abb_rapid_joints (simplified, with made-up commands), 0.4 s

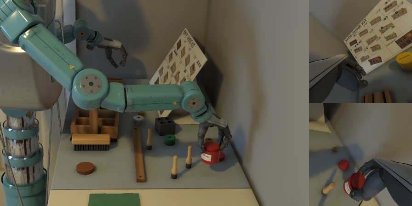R joints 51 28 -35 55 53 -53 -18, 634 -288 93, 0 0 -100, 92 39 0, 49, tips 15 14 124, 24 78 126, 6 78 125. L joints -25 11 17 136 6 -56 15, 352 367 124, 28 9 -96, -91 -28 -30, 12, tips 15 -33 125, 24 -61 126, 6 -60 125. Torso joints 366. Base. Camera 325 -1510 800, 9 91 -41, 100 -8 5
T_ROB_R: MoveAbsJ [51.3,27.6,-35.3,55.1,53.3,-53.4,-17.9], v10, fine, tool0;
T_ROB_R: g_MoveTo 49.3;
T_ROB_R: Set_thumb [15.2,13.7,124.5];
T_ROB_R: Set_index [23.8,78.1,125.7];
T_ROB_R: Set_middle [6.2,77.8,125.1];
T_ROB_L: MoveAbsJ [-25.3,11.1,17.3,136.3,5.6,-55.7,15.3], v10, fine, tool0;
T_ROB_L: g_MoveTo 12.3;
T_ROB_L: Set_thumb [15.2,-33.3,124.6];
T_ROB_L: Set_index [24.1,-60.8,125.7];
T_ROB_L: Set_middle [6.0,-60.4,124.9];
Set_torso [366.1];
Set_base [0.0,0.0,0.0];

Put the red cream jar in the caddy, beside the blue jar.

T_ROB_R: MoveAbsJ [47.2,35.0,-34.6,79.5,58.3,-65.8,-16.2], v300, fine, tool0;
T_ROB_R: g_MoveTo 34.8;
T_ROB_R: Set_thumb [16.1,32.5,121.5];
T_ROB_R: Set_index [22.8,68.6,124.5];
T_ROB_R: Set_middle [6.2,67.9,123.0];
T_ROB_L: MoveAbsJ [-25.3,11.1,17.2,136.3,5.6,-55.7,15.3], v10, fine, tool0;
T_ROB_L: g_MoveTo 12.6;
T_ROB_L: Set_thumb [14.5,-33.1,124.7];
T_ROB_L: Set_index [24.2,-60.3,125.8];
T_ROB_L: Set_middle [6.0,-60.3,124.9];
Set_base [-0.1,-0.2,0.0];
